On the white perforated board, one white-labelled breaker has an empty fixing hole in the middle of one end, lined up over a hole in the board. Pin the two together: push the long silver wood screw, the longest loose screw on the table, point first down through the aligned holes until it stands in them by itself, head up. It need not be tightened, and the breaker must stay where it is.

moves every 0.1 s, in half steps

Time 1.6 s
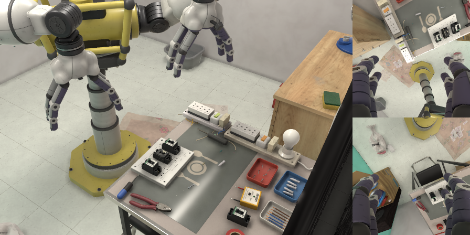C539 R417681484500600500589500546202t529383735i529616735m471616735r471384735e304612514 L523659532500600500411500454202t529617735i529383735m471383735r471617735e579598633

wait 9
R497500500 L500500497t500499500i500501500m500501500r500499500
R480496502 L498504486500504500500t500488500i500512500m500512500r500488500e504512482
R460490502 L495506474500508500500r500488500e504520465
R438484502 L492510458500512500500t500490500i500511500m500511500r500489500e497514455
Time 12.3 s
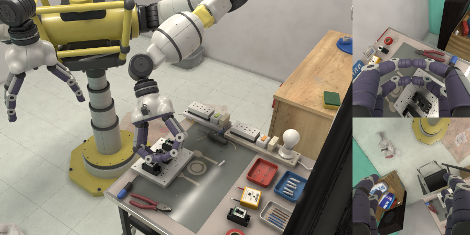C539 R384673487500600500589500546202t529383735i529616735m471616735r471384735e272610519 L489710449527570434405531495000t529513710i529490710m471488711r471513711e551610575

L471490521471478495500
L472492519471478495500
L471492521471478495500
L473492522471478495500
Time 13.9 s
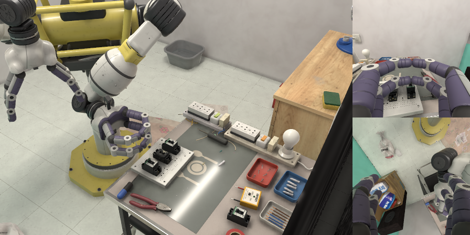C539 R384673487500600500589500546202t529383735i529616735m471616735r471384735e273610519 L470704464574501433433501426000t529513710i529490710m471488711r471513711e488619543

L504548498496494499500e446520488
L502536497e469512494
L503520500e490508497
hold
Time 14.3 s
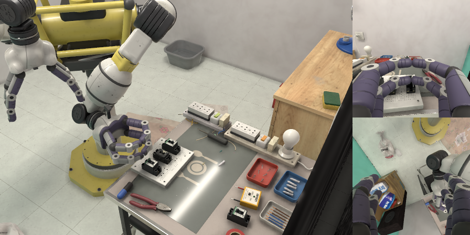C539 R384673487500600500589500546202t529383735i529616735m471616735r471384735e272610519 L470711464576498435435500424000t529513710i529490710m471488711r471513711e480623540

L500500500
hold
L500500500
hold
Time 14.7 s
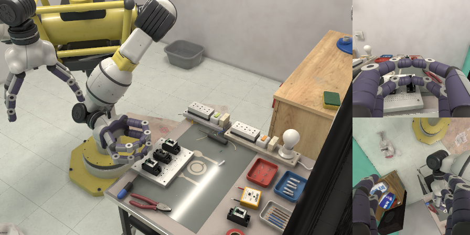C539 R384673487500600500589500546202t529383735i529616735m471616735r471384735e272610519 L470712464576500435435500424000t529513710i529490710m471488711r471513711e480623541

hold
L502500501
hold
hold
hold
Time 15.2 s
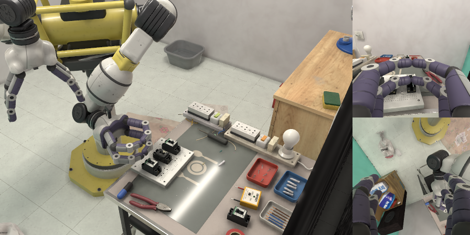C539 R384673487500600500589500546202t529383735i529616735m471616735r471384735e272610519 L471712464576500435435500424000t529513710i529490710m471488711r471513711e481623541

hold
hold
hold
hold
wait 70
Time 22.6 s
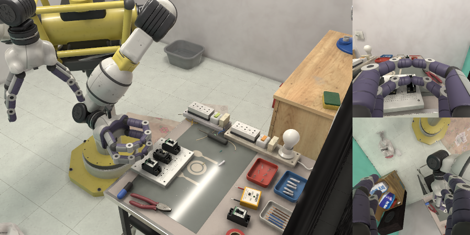C539 R384673487500600500589500546202t529383735i529616735m471616735r471384735e272610519 L471712464576500435435500424000t529513710i529490710m471488711r471513711e481623541

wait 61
L500488500
L500472500
L501460498505500504500
L509458495511502509500
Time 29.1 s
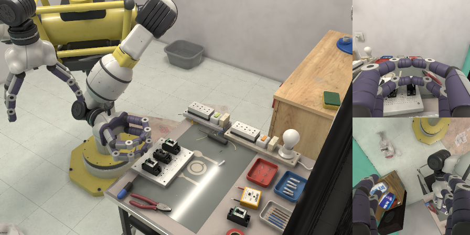C539 R384673487500600500589500546202t529383735i529616735m471616735r471384735e272610519 L471707464576501435435500424000t529513710i529490710m471488711r471513711e482619542

L520472488522506514500
L530484481526508518500
L534492479528510522500
L534498479530510523500
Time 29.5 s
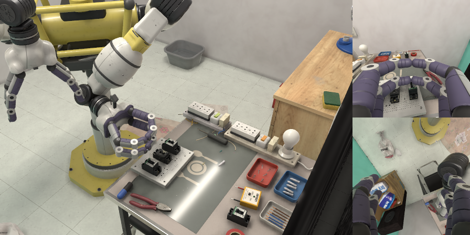C539 R384673487500600500589500546202t529383735i529616735m471616735r471384735e272610519 L476704460572521434431506428000t529513710i529490710m471488711r471513711e498608549

L536498477530510523500
L536502477532510525500
L537502475532512525500
L537502475530512523500
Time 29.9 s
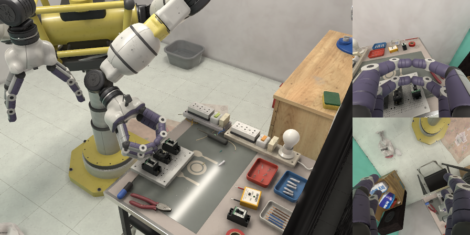C539 R384673487500600500589500546202t529383735i529616735m471616735r471384735e272610519 L482705456562546437426510434000t529513710i529490710m471488711r471513711e518604558

L538504477530510523500
L537506475529510525500e579506539
L539506472529510525500
L538506474529512525500
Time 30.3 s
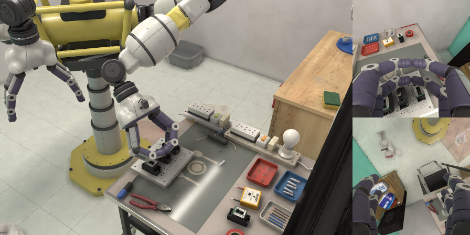C539 R384673487500600500589500546202t529383735i529616735m471616735r471384735e272610519 L489707451549568446420512441000t529513710i529490710m471488711r471513711e533605565

L538508474530512523500
L540510475528510522500
L539514472530508523500
L539514472527508524500
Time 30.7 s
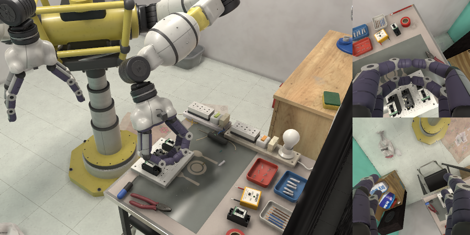C539 R384673487500600500589500546202t529383735i529616735m471616735r471384735e272610519 L496710446533586461414511450000t529513710i529490710m471488711r471513711e543612567

L538516474527510524500
L538518474527510521500
L539522472528508522500
L537528473527508521500
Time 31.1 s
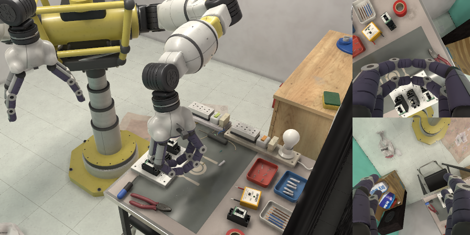C539 R384673487500600500589500546202t529383735i529616735m471616735r471384735e273610519 L504714442515597480410506458000t529513710i529490710m471488711r471513711e545623563

L537536473528508519500
L534548473525508517500
L527568478519506512500
L515582487511504506500e478550473
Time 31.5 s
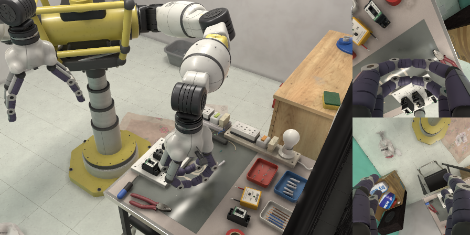C539 R384673487500600500589500546202t529383735i529616735m471616735r471384735e273610519 L510724437500600498407499464000t529513710i529490710m471488711r471513711e539637553

L506578495
L501560498
L499540502
L500524500
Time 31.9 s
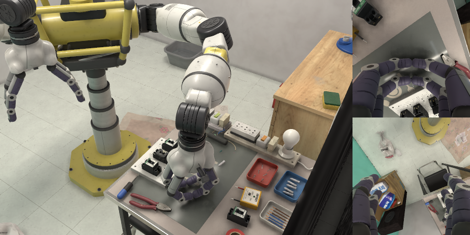C539 R384673487500600500589500546202t529383735i529616735m471616735r471384735e272610519 L510737437500600501406500465000t529513710i529490710m471488711r471513711e538644551

hold
L500504500
hold
hold
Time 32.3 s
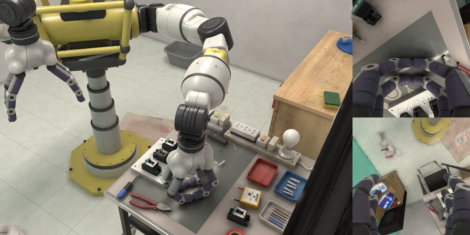C539 R384673487500600500589500546202t529383735i529616735m471616735r471384735e272610519 L510739437500600500406500465000t529513710i529490710m471488711r471513711e538644551

hold
hold
L499498502
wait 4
Lt500499500m500502499r500498499
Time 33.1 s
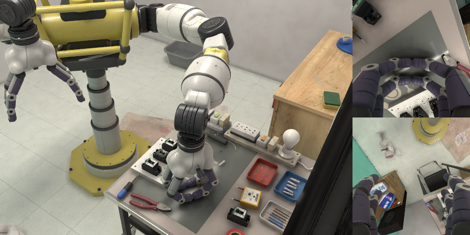C539 R384673487500600500589500546202t529383735i529616735m471616735r471384735e272610519 L510738437500600500406500465000t529513710i529490710m471488711r471513711e539644551

Lt500503500i500496500m500497499r500502499
Lt500508501i500490501m500492500r500508500
Lt500509501i500488500m500490500r500510500
Lt500506500
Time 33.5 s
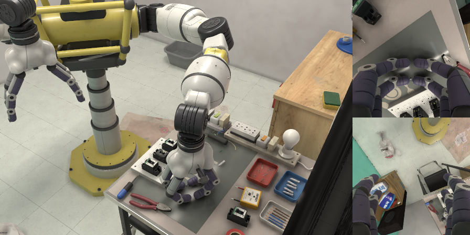C539 R384673487500600500589500546202t529383735i529616735m471616735r471384735e272610519 L510738437500600500406500465013t529520711i529482711m471481710r471519711e538644551

hold
hold
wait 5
L500498500
L500496500
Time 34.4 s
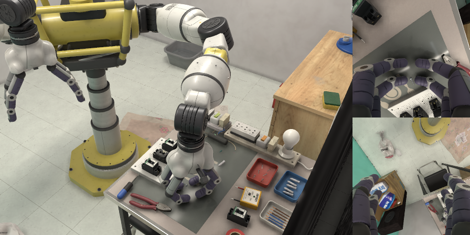C539 R384673487500600500589500546202t529383735i529616735m471616735r471384735e272610519 L510738437500600500406500465019t529523710i529478710m471477710r471523711e538644551

hold
L500498500
hold
hold
L502498501502492501500t500498500i500501500m500501500r500498500
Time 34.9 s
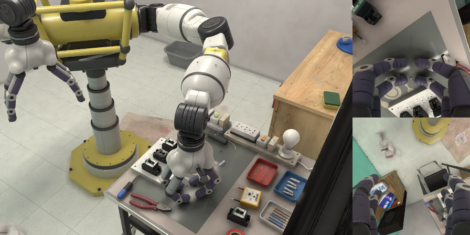C539 R384673487500600500589500546202t529383735i529616735m471616735r471384735e272610519 L510738437500600500407500464019t529523710i529478710m471477710r471523711e538643551

L503498502502484501500t500496499i500504499m500504499r500496498
L506500502500476500500t500498500i500501500m500501500r500498500
L506500505500470500500t500498499i500503499m500503499r500497499
L508498506500468500500t500501501i500499501m500500501r500501501
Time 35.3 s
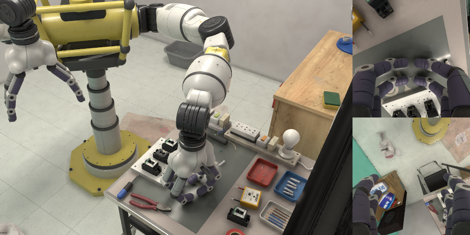C539 R384673487500600500589500546202t529383735i529616735m471616735r471384735e272610519 L511738438500600500415500447014t529519710i529480710m471480710r471520710e539643552

L508498506500468500500
L508500506500470500500m500499501
L506502505500476500500
L503504502500484500500
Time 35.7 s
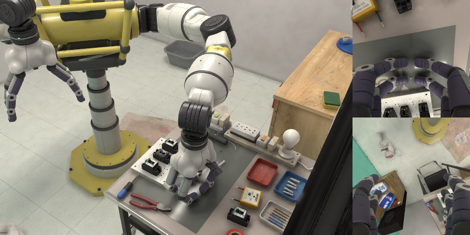C539 R384673487500600500589500546202t529383735i529616735m471616735r471384735e272610519 L513738439500600500428500431016t529520711i529479711m471480711r471521710e541642553

L500506503
L500506503500498500500
hold
L501500498
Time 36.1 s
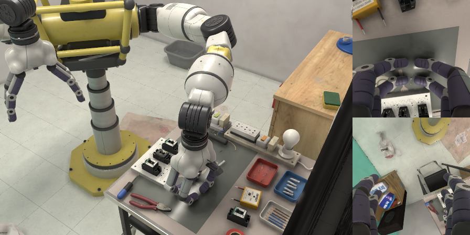C539 R384673487500600500589500546202t529383735i529616735m471616735r471384735e272610519 L513739439500600500429500429016t529520711i529479711m471480711r471521711e541642553

hold
Lt500495500i500505500m500505500r500495500
L500502500
L501502498500502500500t500495500i500505500m500505500r500495500
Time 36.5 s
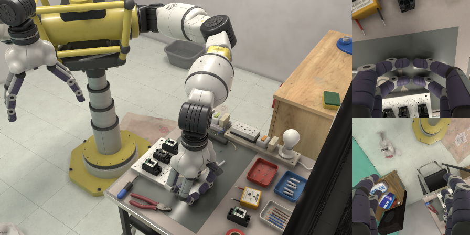C539 R384673487500600500589500546202t529383735i529616735m471616735r471384735e272610519 L513739439500600500429500430007t529516711i529483711m471484711r471517711e541643553

Lt500496500i500505500m500505500r500495500
Lt500496500i500505500m500505500r500495500
Lt500496500i500505500m500505500r500495500
Lt500500499i500501500m500501500r500499500
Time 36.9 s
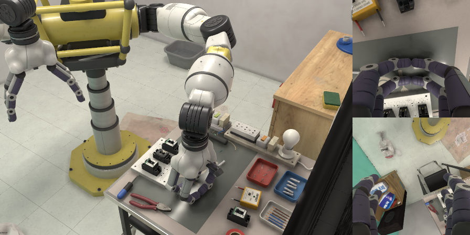C539 R384673487500600500589500546202t529383735i529616735m471616735r471384735e272610519 L513739439500600500428500430000t529512711i529488711m471488711r471513711e541643553

Lt500500499i500502498m500503498r500497498
Lr500498498
Lt500498499i500503498m500504497r500496498
Lr500496498
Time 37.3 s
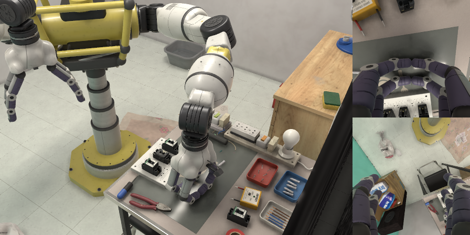C539 R384673487500600500589500546202t529383735i529616735m471616735r471384735e272610519 L513739439500600500428500430000t529512710i529489710m471488711r471513710e541643553

Lt500500499i500501499m500502498r500498498
Lr500498499
hold
Li500501500
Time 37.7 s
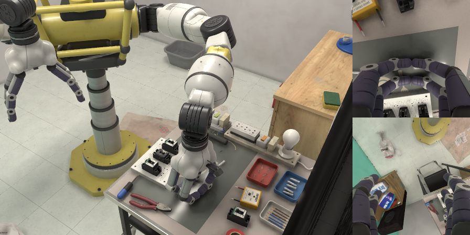C539 R384673487500600500589500546202t529383735i529616735m471616735r471384735e272610519 L513739439500600500428500430000t529513710i529489709m471487710r471513710e541643553

Lt500499500m500503499
Lt500499500i500499500m500502499
Lt500503500i500497500m500499499r500502499
Lt500506501i500493501m500495500r500505500
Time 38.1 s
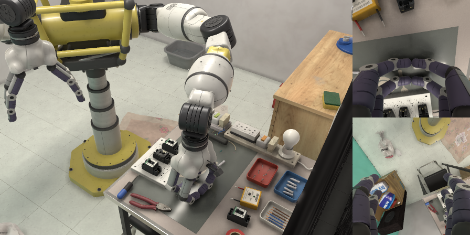C539 R384673487500600500589500546202t529383735i529616735m471616735r471384735e272610519 L513739439500600500428500430002t529514710i529487710m471487710r471514710e541643553

Lt500507501i500492501m500493500r500507501
Lr500505501
hold
hold
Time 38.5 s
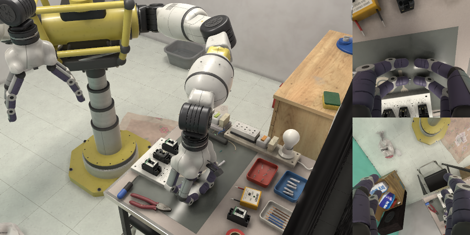C539 R384673487500600500589500546202t529383735i529616735m471616735r471384735e272610519 L513739439500600500428500430014t529520711i529480711m471481710r471519711e541643553

hold
L500498500
hold
L499498502500502500500
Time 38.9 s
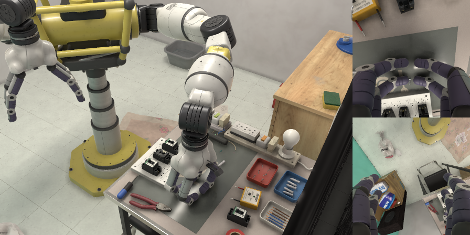C539 R384673487500600500589500546202t529383735i529616735m471616735r471384735e272610519 L513739439500600500428500430014t529520711i529480711m471480710r471519711e541643553

L497500500500508500500
L496500499500510500500
L496500499500510500500
L497500500500508500500
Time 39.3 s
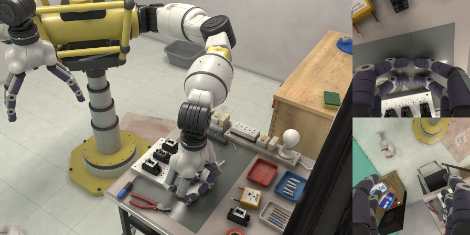C539 R384673487500600500589500546202t529383735i529616735m471616735r471384735e272610519 L512738439500600500424500435014t529520711i529480711m471480710r471519711e541643553

hold
hold
L503502502500496500500
L506502505500492500500
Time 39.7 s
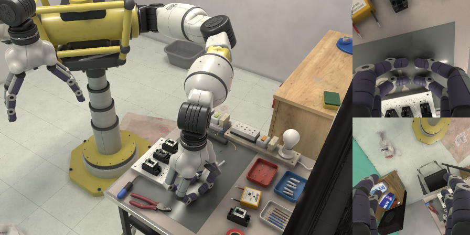C539 R384673487500600500589500546202t529383735i529616735m471616735r471384735e272610519 L513739439500600500424500435014t529520711i529480711m471480710r471519711e541643553

L506502505500490500500
L505500504500492500500
L502500501e499492502
hold
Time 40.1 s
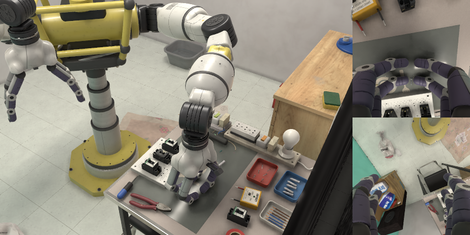C539 R384673487500600500589500546202t529383735i529616735m471616735r471384735e272610519 L514739440500600500427500431014t529520711i529480711m471480710r471519711e542642554

hold
hold
hold
hold
Lt500493500i500505500m500505500r500495500
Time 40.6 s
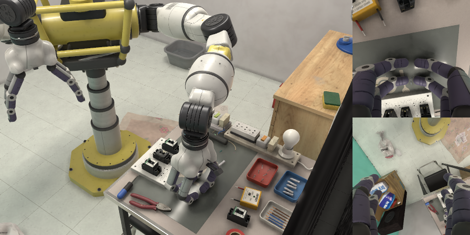C539 R384673487500600500589500546202t529383735i529616735m471616735r471384735e272610519 L513739440500600500427500431014t529520711i529480711m471480710r471519711e542642553

L500502500
L502502501t500494500i500505500m500505500r500495500
Lt500496500i500505500m500505500r500495500
Lt500496500i500505500m500505500r500495500
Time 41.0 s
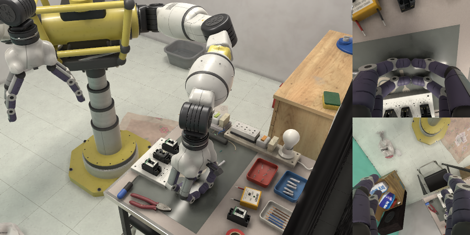C539 R384673487500600500589500546202t529383735i529616735m471616735r471384735e272610519 L514739440500600500427500431000t529512711i529486711m471486711r471514711e542642554

Li500505500m500501500r500500499
Lt500501499i500502498m500502498r500498498
Lt500500498i500503497m500504497r500495497
Lt500499498i500503497r500495498
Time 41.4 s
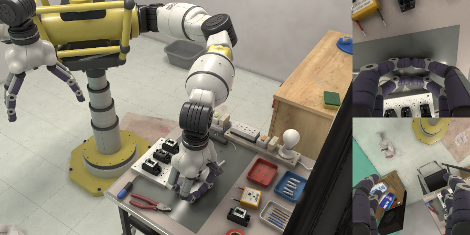C539 R384673487500600500589500546202t529383735i529616735m471616735r471384735e272610519 L514739440500600500427500431000t529512710i529489710m471487710r471513710e542642554

hold
hold
Lt500500499i500500499m500502499r500498499
Lt500500499
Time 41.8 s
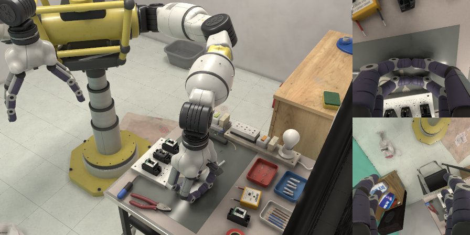C539 R384673487500600500589500546202t529383735i529616735m471616735r471384735e272610519 L514739440500600500427500431000t529511710i529489710m471487710r471513710e542642554

Lt500499500i500501500
Lt500499500i500501500
L500498500i500502499m500503498r500496498
L500496500i500501499m500502499r500498499
